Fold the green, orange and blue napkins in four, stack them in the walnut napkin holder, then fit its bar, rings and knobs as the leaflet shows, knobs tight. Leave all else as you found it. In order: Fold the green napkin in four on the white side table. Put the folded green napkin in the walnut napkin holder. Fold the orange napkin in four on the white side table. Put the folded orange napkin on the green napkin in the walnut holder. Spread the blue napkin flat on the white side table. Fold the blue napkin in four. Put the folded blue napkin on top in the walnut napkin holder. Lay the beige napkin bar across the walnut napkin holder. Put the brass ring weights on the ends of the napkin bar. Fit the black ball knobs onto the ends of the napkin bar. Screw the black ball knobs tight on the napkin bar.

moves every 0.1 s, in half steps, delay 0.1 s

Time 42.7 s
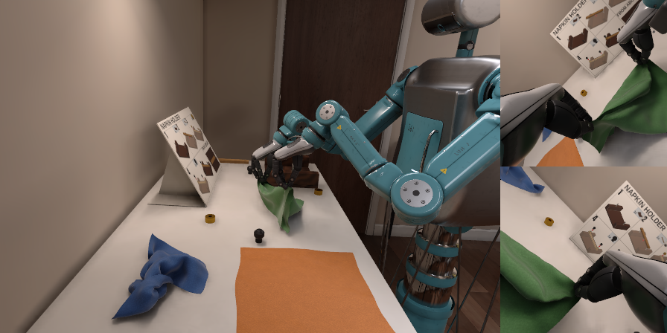C518 R514596506501600500400501498000t513541625i521546624m504551626e598568543 L529579456500600500600500490000t514463625i519449626m503452625e589562399

R482554500500506500500e494494501 L503524512
R488540501500504500500e494496497 L503518508
R492528499500504498500e494496499 L502512504
R494518499e492494503 L500508502
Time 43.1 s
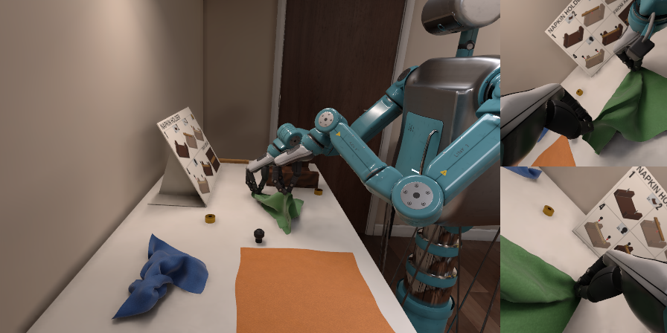C518 R511605506502600500400502502000t513541625i521546624m504551626e597566543 L530583458500600500600500490000t514463625i519449626m503452625e591564400

R496512500e493494505 L500506502
R498508500
hold
hold
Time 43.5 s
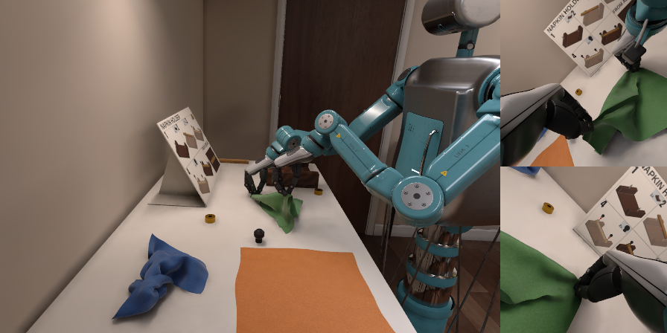C518 R511606506502600500400502502000t513541624i521546624m504551626e596565544 L530584458500600500600500490000t514463625i519449626m503452625e591564400

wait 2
Rt504519493m501492496
R498506502t503509496i500500499m501500498
R494506501t503491500i501517502m500516500
R494506501t502478501i502527502m500521501
R494504499t503476501i500526502m500524500
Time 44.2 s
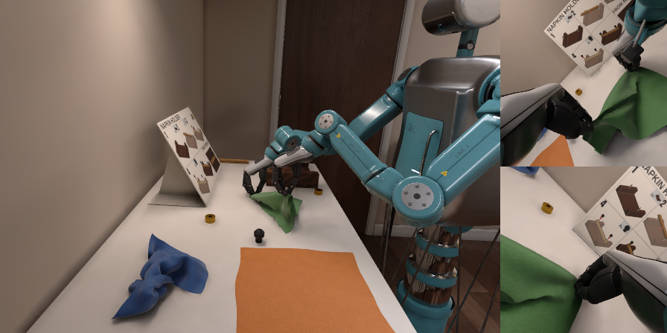C518 R510606506502600500400502502001t514539624i521551624m504558625e595565544 L530584458500600500600500490000t514463625i519449626m503452625e591564400

R494504499t501482500i499526499m501519499
R494506501t500492499i498520498m501514498
R494506501i499516498m501508498
R494504501i499511499m500504499
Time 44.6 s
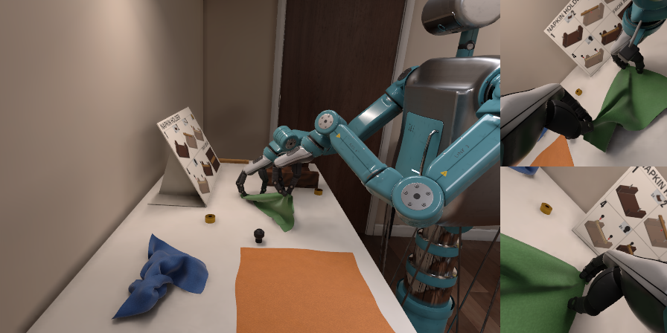C518 R508606506502600500400502502049t515518624i520581624m505582624e594564543 L530584458500600500600500490000t514463625i519449626m503452625e591564400

R494504501i500506500m500501500
R492502501t500508499i500499501
R492502501t501515498i500491501m500497501
R494504501t501520496i500487500m500494500
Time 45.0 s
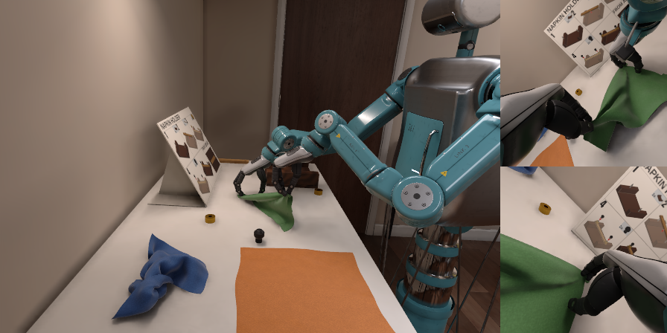C518 R507606506502600500400502502047t515520624i521582624m505583624e594564542 L530584459500600500600500490000t514463625i519449626m503452625e591564400

R494502501t501515497i500489500
R498498502t499488502i501500501m499495501
R500490502i501505502
R504478500500502500500i501507502m500499501
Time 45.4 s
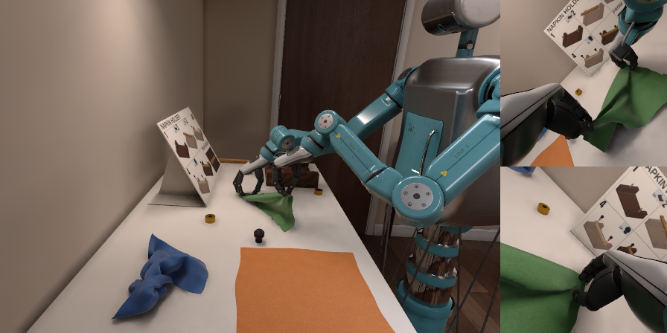C518 R506605506502600500400502502030t516529623i521573625m504577625e593563542 L530584458500600500600500490000t514463625i519449626m503452625e591564400

R510468497i500503501
R527468495500504500500i499500500 L500500498500498500500
R543474492500506500500 L498500496
R561482490500508502500 L499502494500498500500
